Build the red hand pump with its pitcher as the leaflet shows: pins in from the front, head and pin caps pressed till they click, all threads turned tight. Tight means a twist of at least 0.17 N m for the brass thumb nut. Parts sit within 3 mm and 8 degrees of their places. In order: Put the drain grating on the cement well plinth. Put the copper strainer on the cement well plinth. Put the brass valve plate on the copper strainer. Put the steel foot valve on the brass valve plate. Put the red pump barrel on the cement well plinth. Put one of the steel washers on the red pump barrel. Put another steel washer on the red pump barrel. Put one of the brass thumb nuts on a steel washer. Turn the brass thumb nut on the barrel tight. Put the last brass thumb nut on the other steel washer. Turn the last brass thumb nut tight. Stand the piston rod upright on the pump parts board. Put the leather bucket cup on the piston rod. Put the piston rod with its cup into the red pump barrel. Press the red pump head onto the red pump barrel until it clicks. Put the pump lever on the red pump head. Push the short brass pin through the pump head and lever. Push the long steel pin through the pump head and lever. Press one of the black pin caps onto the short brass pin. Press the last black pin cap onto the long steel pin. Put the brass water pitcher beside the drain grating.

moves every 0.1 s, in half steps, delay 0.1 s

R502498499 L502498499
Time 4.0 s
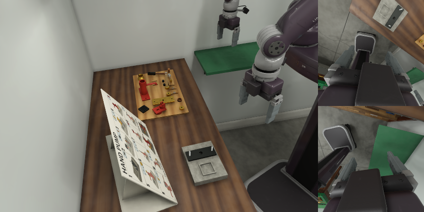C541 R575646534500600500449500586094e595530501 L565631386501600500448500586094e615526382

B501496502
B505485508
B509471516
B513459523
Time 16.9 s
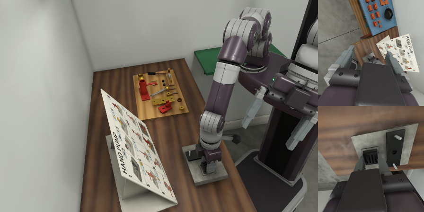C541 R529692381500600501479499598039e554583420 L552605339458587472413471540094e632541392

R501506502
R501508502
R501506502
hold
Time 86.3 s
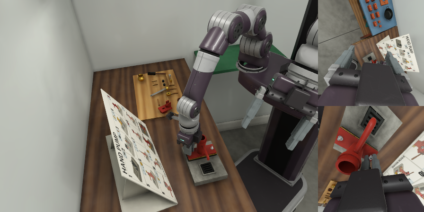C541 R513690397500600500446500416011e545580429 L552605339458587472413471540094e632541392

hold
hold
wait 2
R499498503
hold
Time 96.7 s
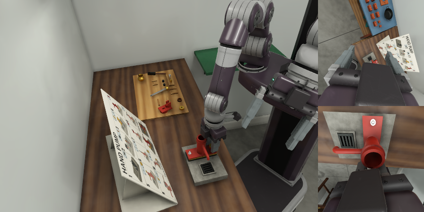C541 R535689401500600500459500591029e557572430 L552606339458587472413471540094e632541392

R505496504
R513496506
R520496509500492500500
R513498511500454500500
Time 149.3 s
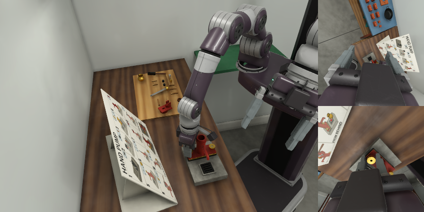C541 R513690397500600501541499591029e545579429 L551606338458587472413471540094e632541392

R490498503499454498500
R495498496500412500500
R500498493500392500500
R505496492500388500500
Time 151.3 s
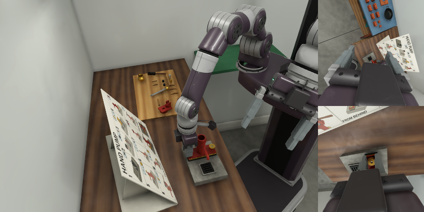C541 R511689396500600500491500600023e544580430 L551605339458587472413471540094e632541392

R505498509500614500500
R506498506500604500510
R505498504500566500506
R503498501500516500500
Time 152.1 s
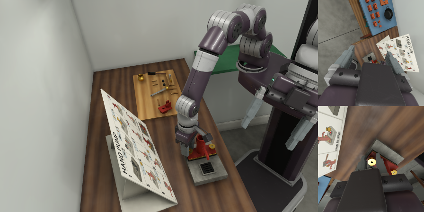C541 R512689398500600500557500582029e545579430 L551605339458587472413471540094e632541392

R500500493500386500500
R503498493500388500500
R506496494500388500500
R506498494500388500500
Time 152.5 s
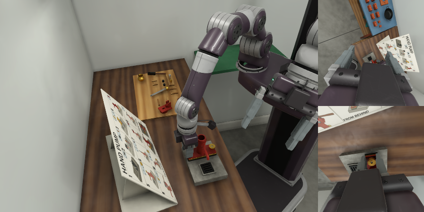C541 R511689396500600500477500597029e544580429 L551605339458587472413471540094e632541392

R507498496500388500500
R508498498500396500471
R506498499500434500500
R503498501500476500500
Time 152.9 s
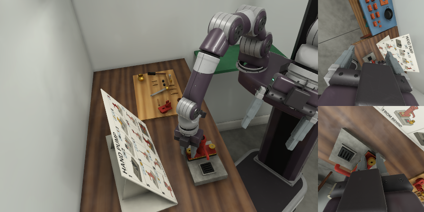C541 R513689395500600500409500541029e545580429 L551605339458587472413471540094e632541392

hold
R501498502500508500500
R498498504500546500500
R496498505500588500500
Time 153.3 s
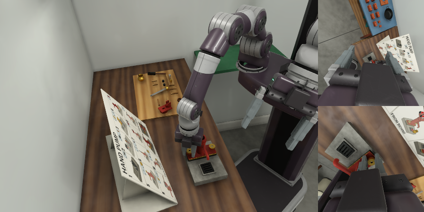C541 R513689394500600500405500533024e545580428 L551606339458587472413471540094e632541392

R494498506500608500500
R495498508500612500500
R498498508500614500500
R499500510500614500500
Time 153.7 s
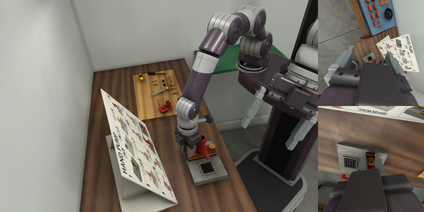C541 R512689395500600500451500587024e544580429 L552605339458587472413471540094e632541392

R501500509500612500500
R502500508500612500500
R505500509500612500500
R504500507500604500510
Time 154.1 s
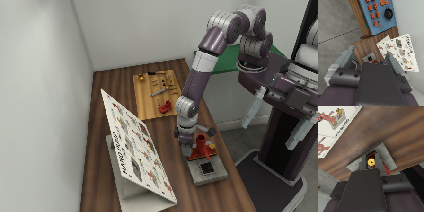C541 R511689397500600500523500597024e544580430 L552605339458587472413471540094e632541392

R505500504500566500505
R501498502500524500500
R501498502
R501498502500500500500
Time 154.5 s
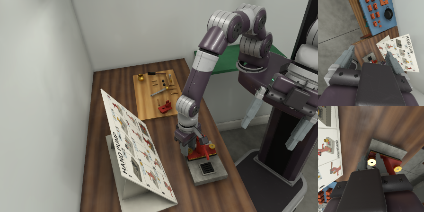C541 R512689398500600500574500567029e545579430 L551606338458587472413471540094e632541392

hold
hold
R499498498500454500500
R497498495500406500500
R499498494500388500500
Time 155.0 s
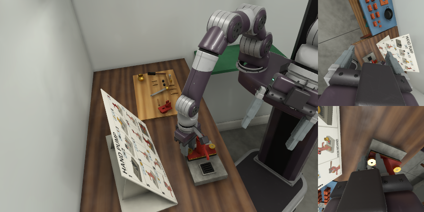C541 R512689398500600500565500576029e544579430 L552605339458587472413471540094e632541392

R500498493500388500500
R502498492500388500500
R503498493500388500500
R504498495498388501500
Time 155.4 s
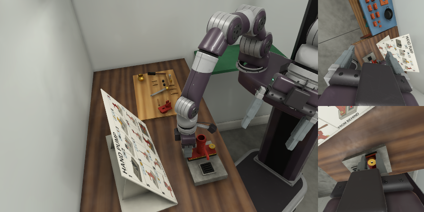C541 R511689396500600500498500600029e544580429 L551605339458587472413471540094e632541392

R506498494498386501500
R507498496500386500500
R508498498500396500471
R504498500500436500500
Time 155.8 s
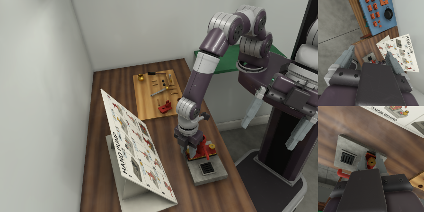C541 R512689395500600500424500565029e545580429 L551605339458587472413471540094e632541392

R503498501500476500500
hold
R501498502500508500500
R498498504500548500500
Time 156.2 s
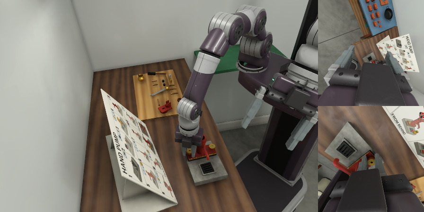C541 R513689394500600500405500531023e545580429 L552605339458587472413471540094e632541392

R496498505500588500500
R495498508500608500500
R495498508500612500500
R498500508500612500500
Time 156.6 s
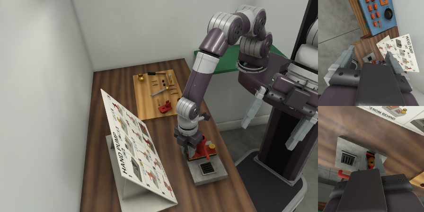C541 R512689395500600500434500575023e545580429 L551606339458587472413471540094e632541392

R499500510500612500500
R501498509500612500500
R503498510502614499500
R505498509500614500500
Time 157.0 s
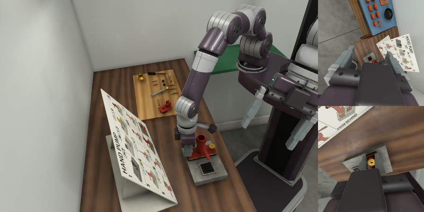C541 R511689397500600500512500599023e544580430 L552605339458587472413471540094e632541392

R506498506500604500510
R505498504500566500506
R501498502500516500500
R499498498500456500500
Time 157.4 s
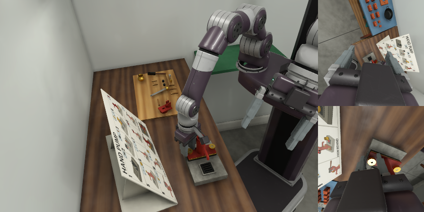C541 R512689398500600500571500570033e545579430 L551605339458587472413471540094e632541392

R497498495500410500500
R499500494500392500500
R500500493500388500500
R501498495500388500500
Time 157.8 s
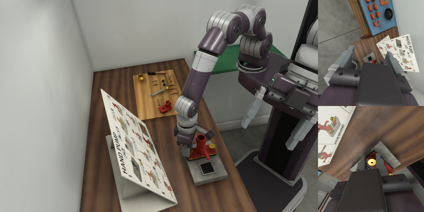C541 R511689397500600500529500596029e544580430 L551605339458587472413471540094e632541392

R503496493500388500500
R505498492500388500500
R506498494498386501500
R507498496498386501500
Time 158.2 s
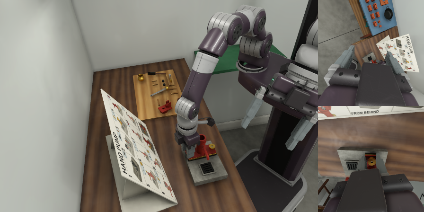C541 R512689395500600500458500591029e545580429 L551605339458587472413471540094e632541392

R508498498500396500471
R504498500501434502500
hold
hold
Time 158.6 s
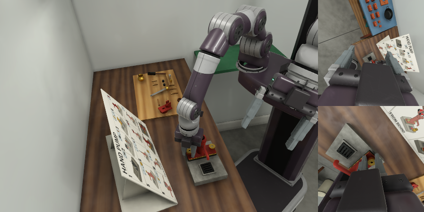C541 R513689394500600500405500532024e545580428 L552605339458587472413471540094e632541392

R501500502500508500500
R498500504500546500500
R496500505500588500500
R495500508500610500500
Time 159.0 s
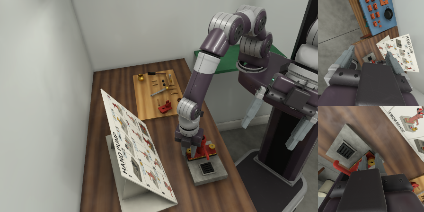C541 R513689394500600500407500536024e545580428 L552605339458587472413471540094e632541392

R495500508500612500500
R498500508500612500500
R499500510500612500500
R501500509500614500500
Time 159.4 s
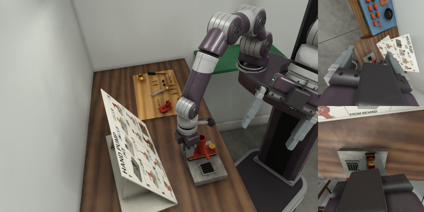C541 R511689396500600500461500592024e544580429 L552605339458587472413471540094e632541392

R503500510500614500500
R505500509500612500500
R506500506500604500510
R505500504500566500505
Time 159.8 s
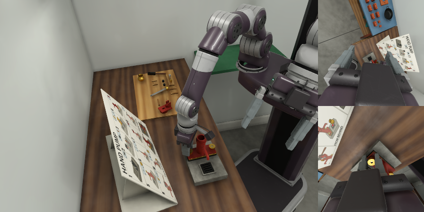C541 R512689398500600500552500586024e544579430 L551605339458587472413471540094e632541392

R503500501500524500500
hold
R500496500500492500500
R499496498500452500500
